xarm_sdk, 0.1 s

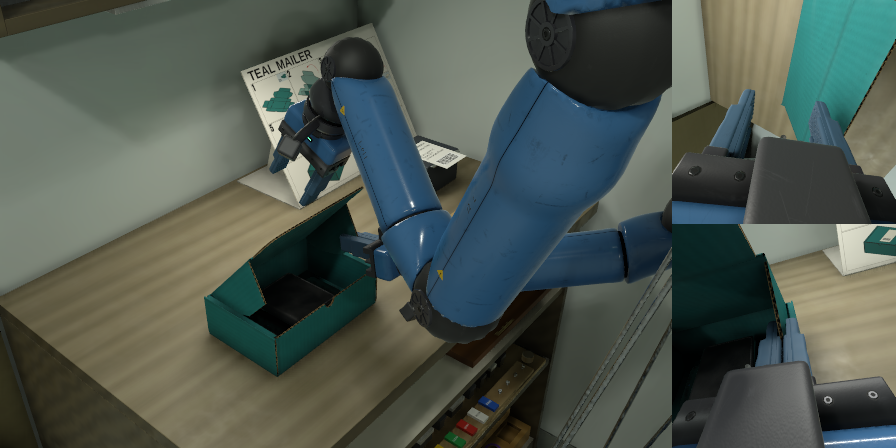R 540 -75 114, 98 -6 -21, -7 -100 -5, 6. L 564 27 264, 49 -1 -87, -87 2 -49, 57. Base. Camera -90 706 774, 55 -65 -53, -77 -64 -1
right.set_servo_cartesian([539.9, -75.4, 113.6, -166.8, -77.6, -17.2])
right.set_gripper_position(55)
left.set_servo_cartesian([563.8, 26.8, 263.6, -150.9, 0.2, -91.0])
left.set_gripper_position(517)
base.move(0.0, 0.0, 0.0)

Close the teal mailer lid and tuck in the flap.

right.set_servo_cartesian([541.1, -75.3, 112.4, -167.6, -77.4, -16.4])
right.set_gripper_position(0)
left.set_servo_cartesian([560.4, 26.4, 260.4, -151.3, -0.2, -91.0])
